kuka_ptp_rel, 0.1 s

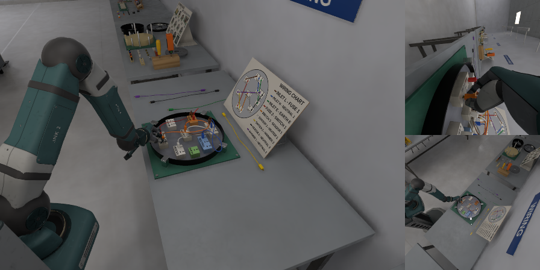R joints 20 40 126 -48 -49, 574 -208 65, 32 -61 -73, 94 30 17, 0, tips 11 37 123, 18 58 126, 6 45 63. Torso joints 626. Base. Camera -225 -399 766, 76 1 -65, 2 -100 0

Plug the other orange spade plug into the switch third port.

; hold
